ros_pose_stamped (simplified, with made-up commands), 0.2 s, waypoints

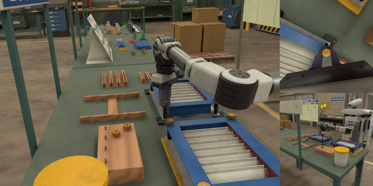R 686 -217 84, 0 0 -100, 76 65 0, 25. Base. Camera 897 719 488, -11 -93 -36, -99 13 -3
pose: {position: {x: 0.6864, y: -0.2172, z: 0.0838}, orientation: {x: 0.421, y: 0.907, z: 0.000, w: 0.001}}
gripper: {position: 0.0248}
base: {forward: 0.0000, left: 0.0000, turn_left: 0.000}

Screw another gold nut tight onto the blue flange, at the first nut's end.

pose: {position: {x: 0.6857, y: -0.2173, z: 0.0839}, orientation: {x: 0.525, y: 0.851, z: 0.003, w: -0.002}}
gripper: {position: 0.0398}
base: {forward: 0.0000, left: -0.0001, turn_left: 0.000}
